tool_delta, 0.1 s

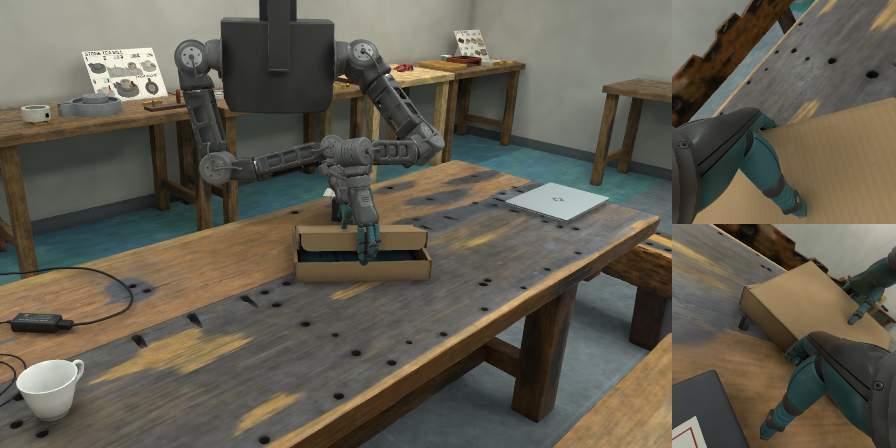R 51 677 1683, -3 100 6, 35 7 -93, 96, tips 15 -10 124, 21 104 125, 4 105 125, -13 106 122. L 62 621 1421, -14 95 27, -43 -31 85, 96, tips 14 12 122, 21 -104 125, 4 -104 125, -12 -104 122. Base. Camera 711, 1 38 93, 100 -3 0

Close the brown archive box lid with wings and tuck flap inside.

R498504499501500499499t501501500m500507498r499507498 L501500514512499500489t500494501i500499499m500499500r500508502 B500500500
